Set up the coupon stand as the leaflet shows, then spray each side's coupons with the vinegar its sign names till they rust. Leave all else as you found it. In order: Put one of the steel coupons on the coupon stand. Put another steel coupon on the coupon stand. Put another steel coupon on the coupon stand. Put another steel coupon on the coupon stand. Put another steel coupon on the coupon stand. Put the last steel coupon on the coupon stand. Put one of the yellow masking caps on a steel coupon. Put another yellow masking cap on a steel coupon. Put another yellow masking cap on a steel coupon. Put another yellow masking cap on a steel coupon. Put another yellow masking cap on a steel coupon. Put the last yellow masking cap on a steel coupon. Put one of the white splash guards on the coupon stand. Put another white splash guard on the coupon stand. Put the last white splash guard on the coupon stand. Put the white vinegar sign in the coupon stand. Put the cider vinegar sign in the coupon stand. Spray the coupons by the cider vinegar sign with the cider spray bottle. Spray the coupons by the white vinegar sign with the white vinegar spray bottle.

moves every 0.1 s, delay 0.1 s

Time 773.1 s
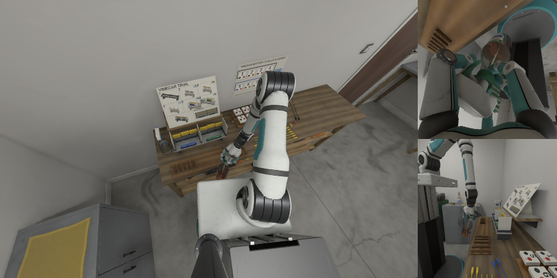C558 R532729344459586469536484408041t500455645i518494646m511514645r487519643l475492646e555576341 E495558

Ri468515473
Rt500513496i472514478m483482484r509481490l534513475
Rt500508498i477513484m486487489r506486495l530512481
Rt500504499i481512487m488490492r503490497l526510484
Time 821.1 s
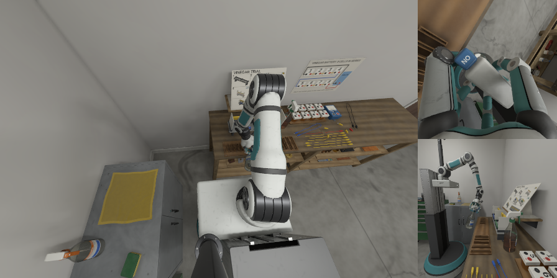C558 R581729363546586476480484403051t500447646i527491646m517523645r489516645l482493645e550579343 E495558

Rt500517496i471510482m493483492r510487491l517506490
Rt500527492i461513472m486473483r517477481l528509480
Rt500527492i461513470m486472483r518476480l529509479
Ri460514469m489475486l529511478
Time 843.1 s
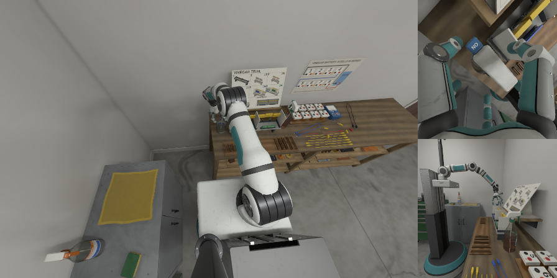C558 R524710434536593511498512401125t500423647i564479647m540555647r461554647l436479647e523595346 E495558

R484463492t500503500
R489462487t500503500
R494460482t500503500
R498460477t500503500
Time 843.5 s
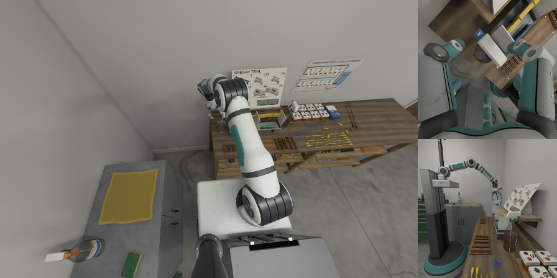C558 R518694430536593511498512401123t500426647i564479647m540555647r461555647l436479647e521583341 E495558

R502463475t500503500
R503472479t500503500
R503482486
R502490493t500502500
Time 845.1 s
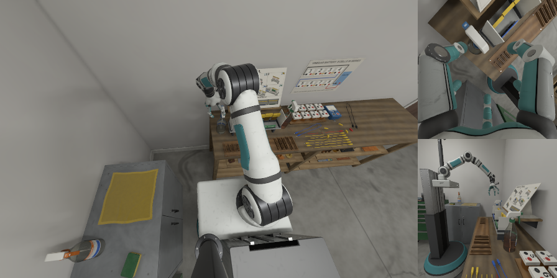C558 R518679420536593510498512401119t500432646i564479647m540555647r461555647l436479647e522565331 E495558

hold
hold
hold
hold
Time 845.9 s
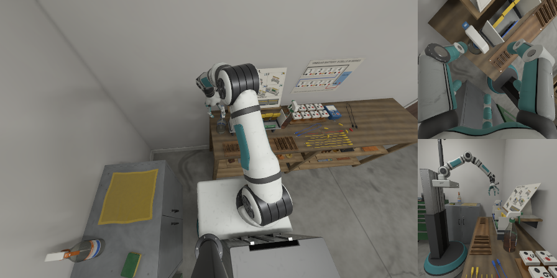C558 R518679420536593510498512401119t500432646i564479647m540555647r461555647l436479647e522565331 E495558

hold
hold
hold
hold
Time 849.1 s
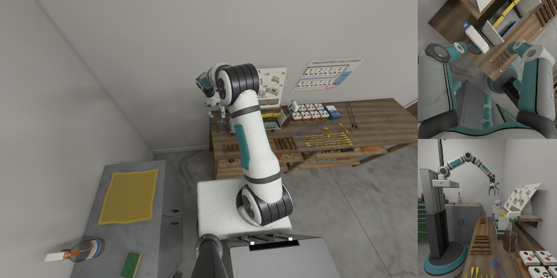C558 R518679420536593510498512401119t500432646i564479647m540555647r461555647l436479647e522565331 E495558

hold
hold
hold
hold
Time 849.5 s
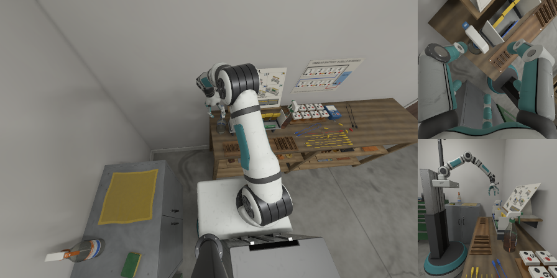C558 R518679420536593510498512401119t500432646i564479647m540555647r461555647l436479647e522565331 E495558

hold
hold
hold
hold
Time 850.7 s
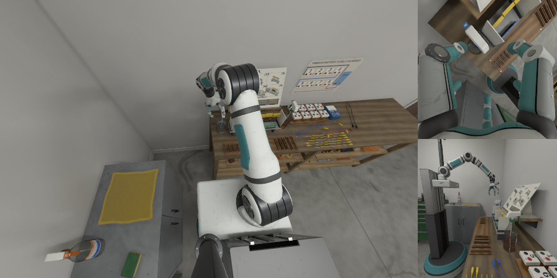C558 R518679420536593510498512401119t500432646i564479647m540555647r461555647l436479647e522565331 E495558

hold
hold
hold
hold
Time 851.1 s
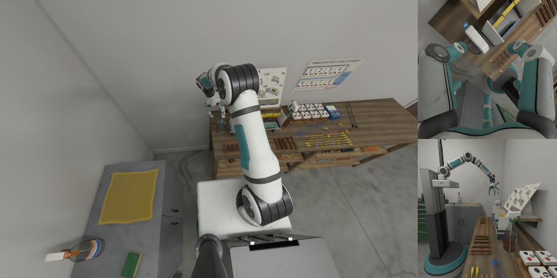C558 R517679420536593510498512401119t500432646i564479647m540555647r461555647l436479647e522565331 E495558

hold
hold
hold
hold
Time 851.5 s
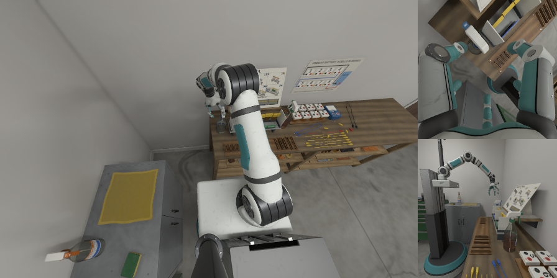C558 R518679420536593510498512401119t500432646i564479647m540555647r461555647l436479647e522565331 E495558

hold
hold
hold
hold
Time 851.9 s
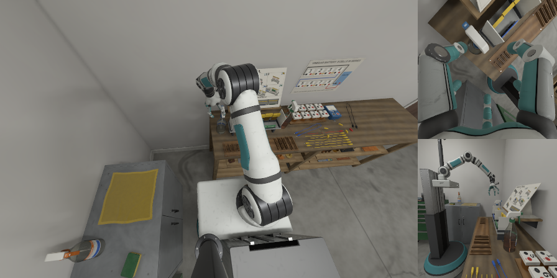C558 R518679420536593510498512401119t500432646i564479647m540555647r461555647l436479647e522565331 E495558

hold
hold
hold
hold
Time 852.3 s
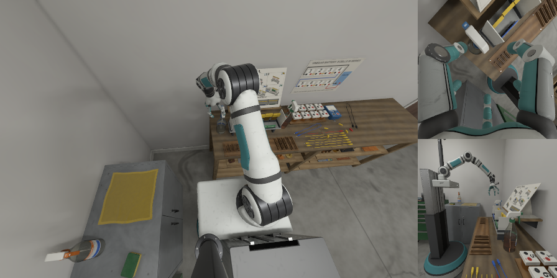C558 R518679420536593510498512401119t500432646i564479647m540555647r461555647l436479647e522565331 E495558

hold
hold
hold
hold
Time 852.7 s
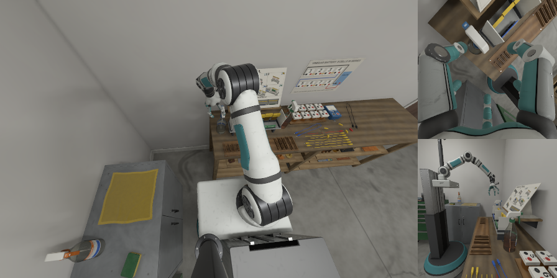C558 R518679420536593510498512401119t500432646i564479647m540555647r461555647l436479647e522565331 E495558

hold
hold
hold
hold
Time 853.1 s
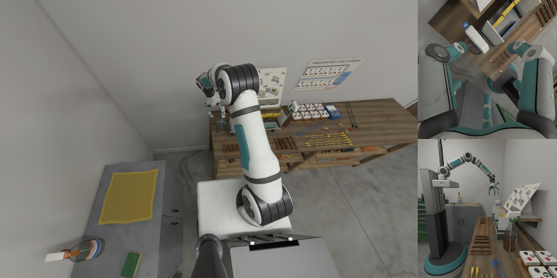C558 R517679420536593510498512401119t500432646i564479647m540555647r461555647l436479647e522565331 E495558

hold
hold
hold
hold
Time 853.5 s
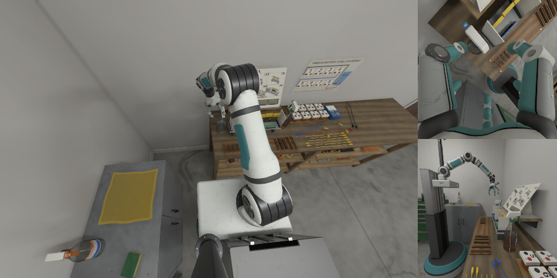C558 R518679420536593510498512401119t500432646i564479647m540555647r461555647l436479647e522565331 E495558

hold
hold
hold
hold
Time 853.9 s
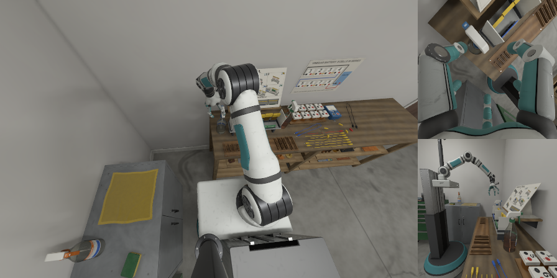C558 R518679420536593510498512401119t500432646i564479647m540555647r461555647l436479647e522565331 E495558

hold
hold
hold
hold
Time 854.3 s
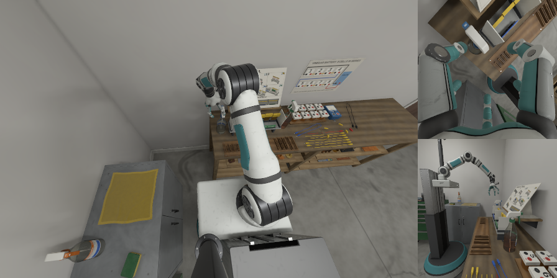C558 R517679420536593510498512401119t500432646i564479647m540555647r461555647l436479647e522565331 E495558

hold
hold
hold
hold
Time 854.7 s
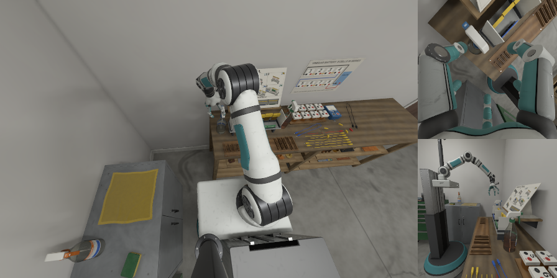C558 R518679420536593510498512401119t500432646i564479647m540555647r461555647l436479647e522565331 E495558

hold
hold
hold
hold
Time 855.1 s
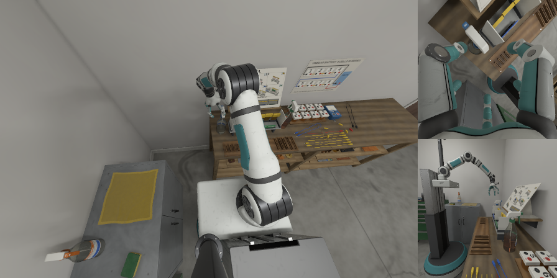C558 R518679420536593510498512401119t500432646i564479647m540555647r461555647l436479647e522565331 E495558

hold
hold
hold
hold
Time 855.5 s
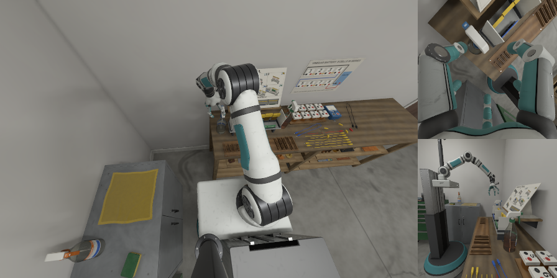C558 R518679420536593510498512401119t500432646i564479647m540555647r461555647l436479647e522565331 E495558

hold
hold
hold
hold
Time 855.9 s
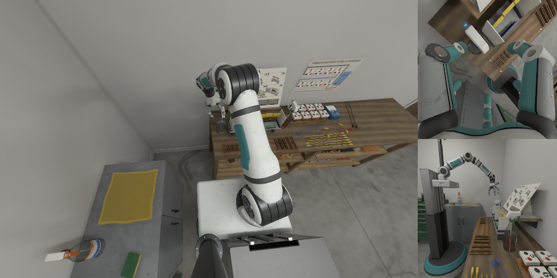C558 R518679420536593510498512401119t500432646i564479647m540555647r461555647l436479647e522565331 E495558

hold
hold
hold
hold
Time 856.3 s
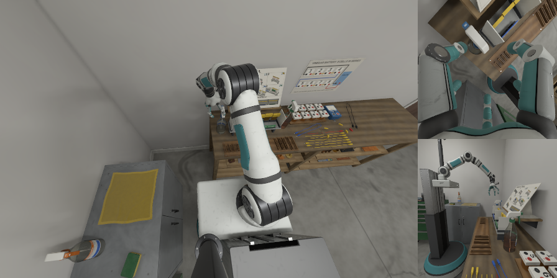C558 R518679420536593510498512401119t500432646i564479647m540555647r461555647l436479647e522565331 E495558

hold
hold
hold
hold
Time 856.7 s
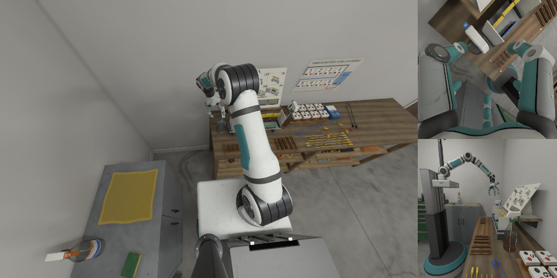C558 R518679420536593510498512401119t500432646i564479647m540555647r461555647l436479647e522565331 E495558

hold
hold
hold
hold
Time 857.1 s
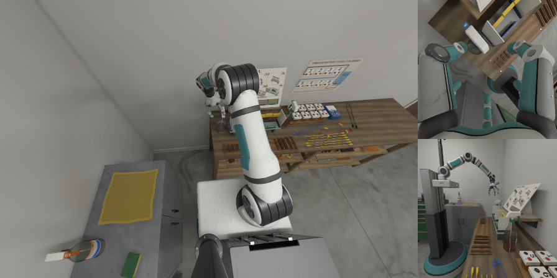C558 R517679420536593510498512401119t500432646i564479647m540555647r461555647l436479647e522565331 E495558

hold
hold
hold
hold
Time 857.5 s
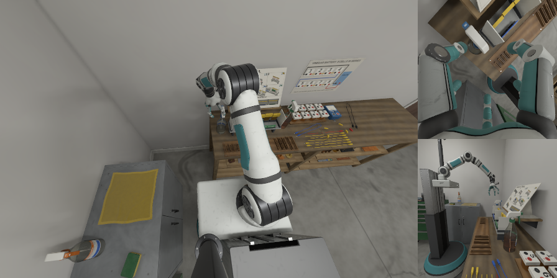C558 R517679420536593510498512401119t500432646i564479647m540555647r461555647l436479647e522565331 E495558

hold
hold
hold
hold
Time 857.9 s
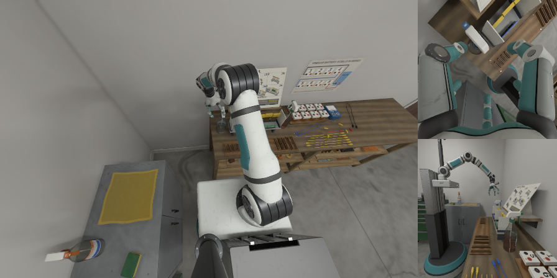C558 R518679420536593510498512401119t500432646i564479647m540555647r461555647l436479647e522565331 E495558

hold
hold
hold
hold
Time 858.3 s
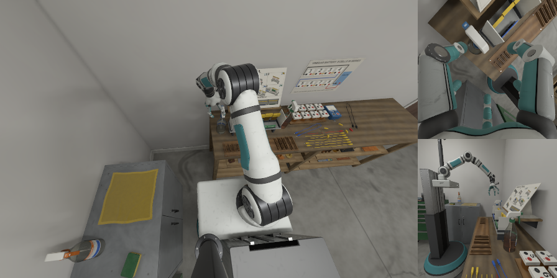C558 R518679420536593510498512401119t500432646i564479647m540555647r461555647l436479647e522565331 E495558

hold
hold
hold
hold
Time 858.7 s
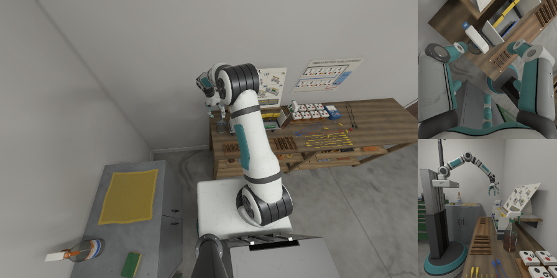C558 R518679420536593510498512401119t500432646i564479647m540555647r461555647l436479647e522565331 E495558

hold
hold
hold
hold
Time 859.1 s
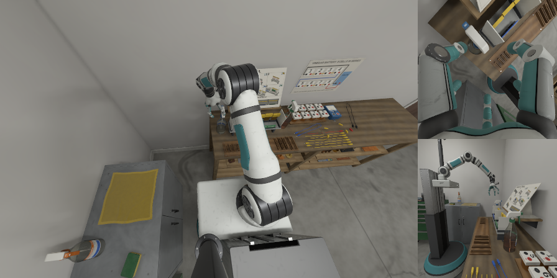C558 R518679420536593510498512401119t500432646i564479647m540555647r461555647l436479647e522565331 E495558

hold
hold
hold
hold
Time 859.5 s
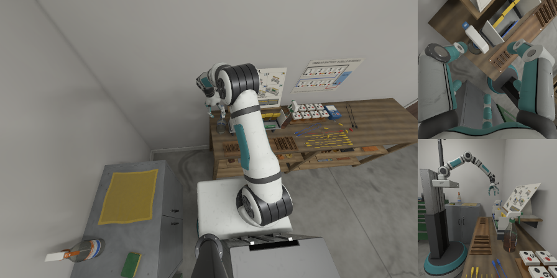C558 R518679420536593510498512401119t500432646i564479647m540555647r461555647l436479647e522565331 E495558

hold
hold
hold
hold
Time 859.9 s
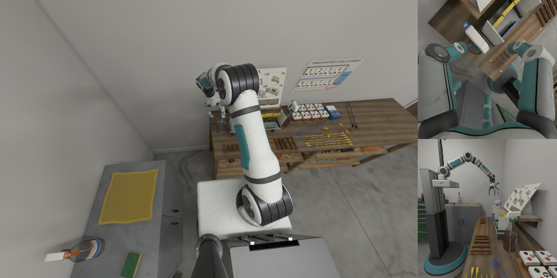C558 R517679420536593510498512401119t500432646i564479647m540555647r461555647l436479647e522565331 E495558

hold
hold
hold
hold
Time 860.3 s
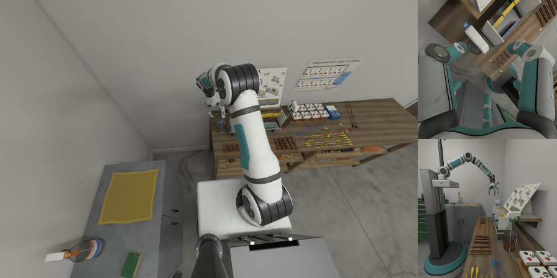C558 R518679420536593510498512401119t500432646i564479647m540555647r461555647l436479647e522565331 E495558

hold
hold
hold
hold
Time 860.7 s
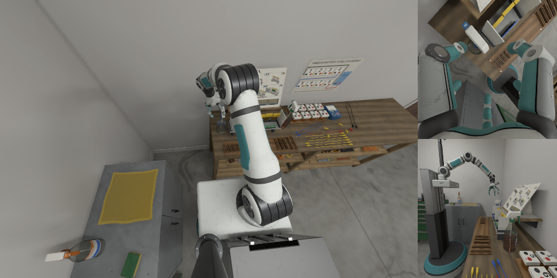C558 R517679420536593510498512401119t500432646i564479647m540555647r461555647l436479647e522565331 E495558

hold
hold
hold
hold
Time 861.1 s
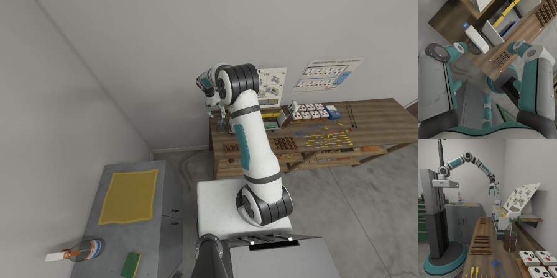C558 R518679420536593510498512401119t500432646i564479647m540555647r461555647l436479647e522565331 E495558

hold
hold
hold
hold
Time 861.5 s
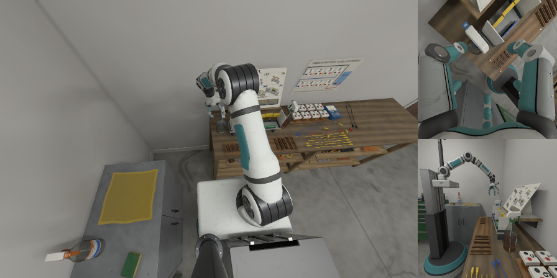C558 R517679420536593510498512401119t500432646i564479647m540555647r461555647l436479647e522565331 E495558

hold
hold
hold
hold
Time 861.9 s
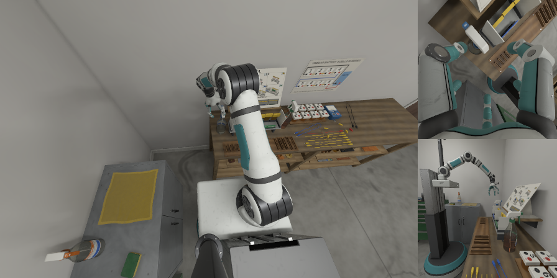C558 R518679420536593510498512401119t500432646i564479647m540555647r461555647l436479647e522565331 E495558

hold
hold
hold
hold
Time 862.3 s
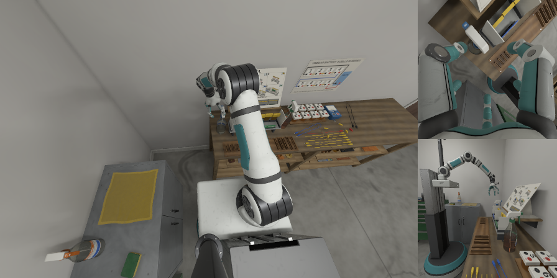C558 R518679420536593510498512401119t500432646i564479647m540555647r461555647l436479647e522565331 E495558

hold
hold
hold
hold
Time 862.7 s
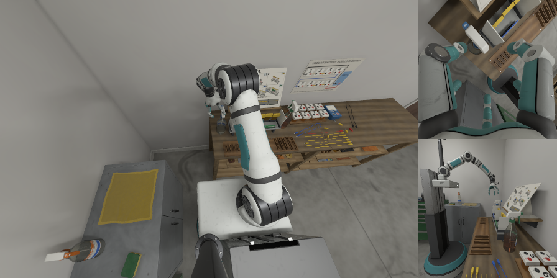C558 R518679420536593510498512401119t500432646i564479647m540555647r461555647l436479647e522565331 E495558

hold
hold
hold
hold
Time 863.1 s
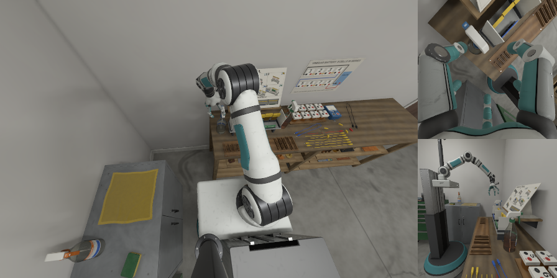C558 R518679420536593510498512401119t500432646i564479647m540555647r461555647l436479647e522565331 E495558

hold
hold
hold
hold
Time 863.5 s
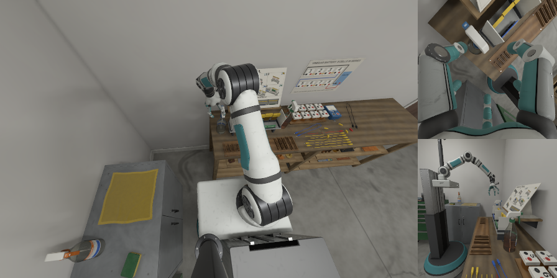C558 R518679420536593510498512401119t500432646i564479647m540555647r461555647l436479647e522565331 E495558

hold
hold
hold
hold
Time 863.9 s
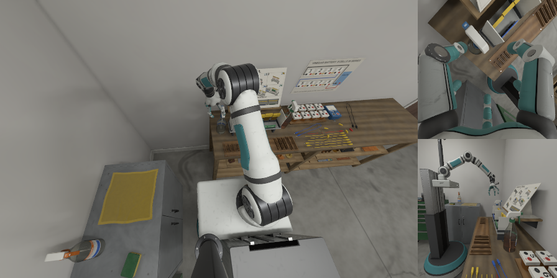C558 R517679420536593510498512401119t500432646i564479647m540555647r461555647l436479647e522565331 E495558

hold
hold
hold
hold
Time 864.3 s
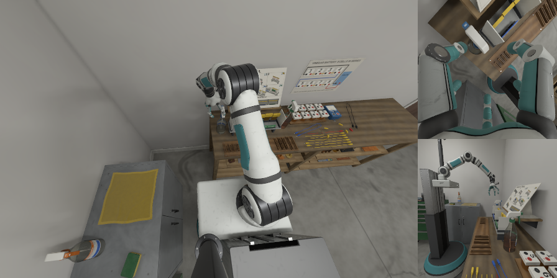C558 R517679420536593510498512401119t500432646i564479647m540555647r461555647l436479647e522565331 E495558

hold
hold
hold
hold
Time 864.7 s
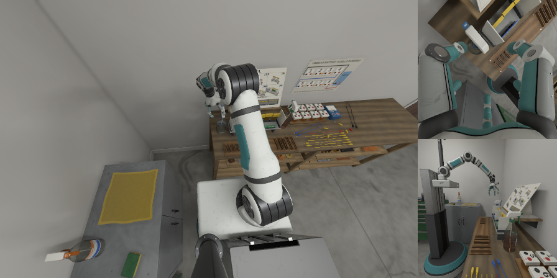C558 R518679420536593510498512401119t500432646i564479647m540555647r461555647l436479647e522565331 E495558

hold
hold
hold
hold
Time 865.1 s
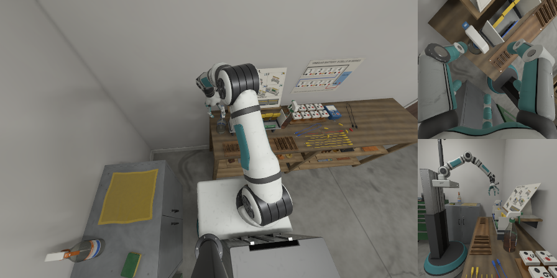C558 R518679420536593510498512401119t500432646i564479647m540555647r461555647l436479647e522565331 E495558

hold
hold
hold
hold
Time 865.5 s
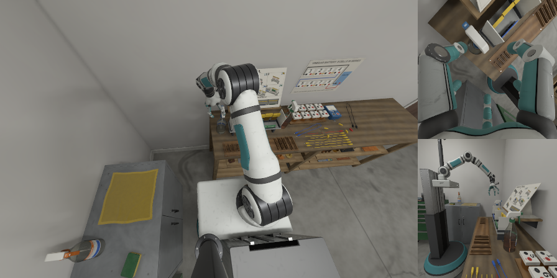C558 R518679420536593510498512401119t500432646i564479647m540555647r461555647l436479647e522565331 E495558

hold
hold
hold
hold
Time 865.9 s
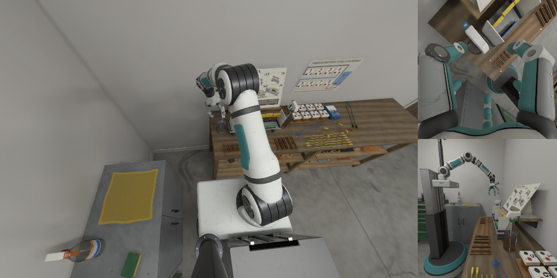C558 R518679420536593510498512401119t500432646i564479647m540555647r461555647l436479647e522565331 E495558

hold
hold
hold
hold
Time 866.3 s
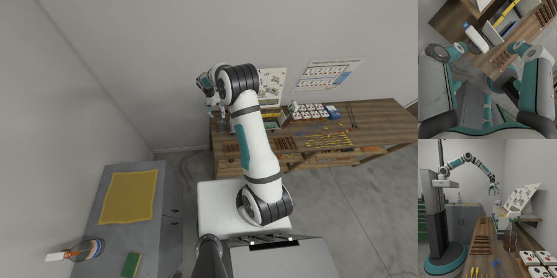C558 R518679420536593510498512401119t500432646i564479647m540555647r461555647l436479647e522565331 E495558

hold
hold
hold
hold
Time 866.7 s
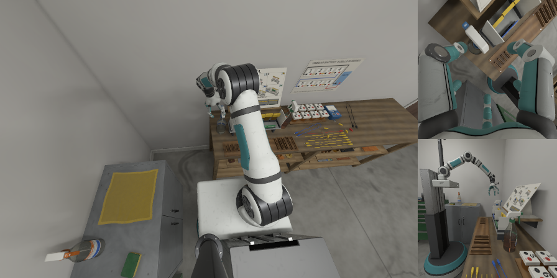C558 R518679420536593510498512401119t500432646i564479647m540555647r461555647l436479647e522565331 E495558

hold
hold
hold
hold
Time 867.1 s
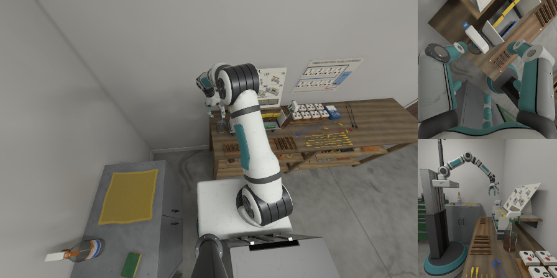C558 R518679420536593510498512401119t500432646i564479647m540555647r461555647l436479647e522565331 E495558

hold
hold
hold
hold
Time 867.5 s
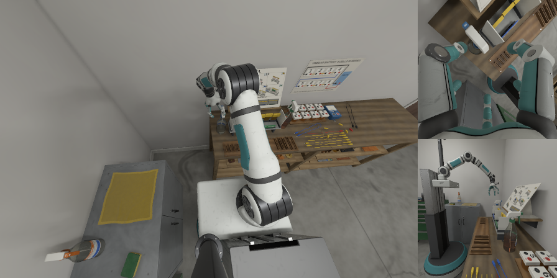C558 R518679420536593510498512401119t500432646i564479647m540555647r461555647l436479647e522565331 E495558

hold
hold
hold
hold
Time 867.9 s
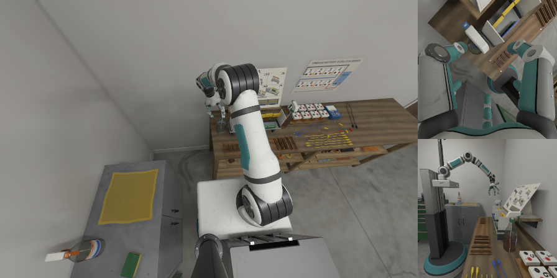C558 R517679420536593510498512401119t500432646i564479647m540555647r461555647l436479647e522565331 E495558

hold
hold
hold
hold
